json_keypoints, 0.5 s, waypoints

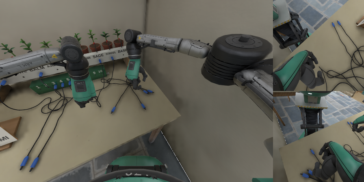R 479 -32 132, 4 -44 -90, -82 50 -28, 15, tips 18 26 106, 17 68 108, 7 44 74, -10 40 66, -22 39 59. L 397 237 148, 48 28 -83, 83 13 53, 14, tips 17 -27 106, 17 -68 107, 7 -44 74, -10 -40 66, -21 -39 60. Base. Head 0 43. Camera 137 0 489, 64 0 -77, 0 -100 0
{"right": {"points": [474.8, 20.8, 239.8, 493.5, -40.5, 136.9, 464.9, -23.0, 127.2], "thumb": [17.5, 26.0, 106.1], "index": [17.2, 67.7, 107.6], "middle": [6.7, 44.0, 73.8], "ring": [-9.7, 40.2, 65.7], "little": [-21.7, 39.4, 59.2]}, "left": {"points": [339.0, 203.1, 247.5, 411.4, 239.6, 157.4, 382.8, 235.0, 139.1], "thumb": [17.2, -26.5, 106.2], "index": [17.1, -67.9, 107.5], "middle": [6.6, -43.6, 74.4], "ring": [-9.9, -40.0, 66.3], "little": [-21.4, -39.3, 59.9]}, "base": [0.0, 0.0, 0.000], "head": [0.001, 0.750]}

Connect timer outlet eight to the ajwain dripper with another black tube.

{"right": {"points": [505.6, 12.5, 154.6, 463.9, -30.4, 49.1, 446.9, 0.2, 49.3], "thumb": [17.5, 25.5, 105.9], "index": [17.1, 68.1, 107.7], "middle": [6.7, 43.8, 73.0], "little": [-21.5, 39.4, 59.3]}, "left": {"points": [327.1, 180.3, 237.8, 358.1, 247.8, 142.1, 333.2, 229.6, 127.3], "thumb": [17.2, -25.7, 106.5], "index": [16.9, -67.8, 107.5], "middle": [6.6, -43.6, 74.5], "ring": [-9.9, -39.9, 66.3], "little": [-21.2, -39.3, 60.0]}, "base": [-0.1, 0.0, 0.000]}
